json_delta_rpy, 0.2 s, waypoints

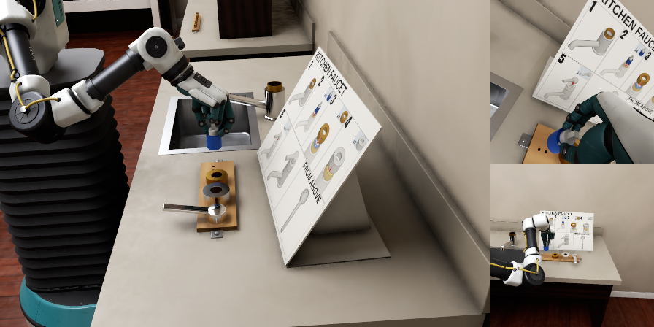R 499 -445 114, 0 0 -100, 98 -19 0, 18, tips 15 29 124, 24 60 126, 6 64 126, -10 42 57, -22 41 51. Base. Camera 525 -1461 608, 3 86 -50, 100 -7 -4

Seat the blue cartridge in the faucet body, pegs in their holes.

{"arm": {"position": {"x": 2.2, "y": 3.3, "z": 2.9}, "grip": 0.00, "thumb": {"thumb_x": 1.5, "thumb_y": 16.4, "thumb_z": -5.0}, "index": {"index_x": -2.1, "index_y": -9.9, "index_z": -3.2}, "middle": {"middle_x": -0.3, "middle_y": -11.0, "middle_z": -4.6}, "ring": {"ring_x": -0.5, "ring_y": 1.3, "ring_z": -0.8}, "little": {"little_x": 0.4, "little_y": -0.1, "little_z": 0.0}}, "base": {"forward": 0.0, "left": -0.1, "turn_left": 0.0}}
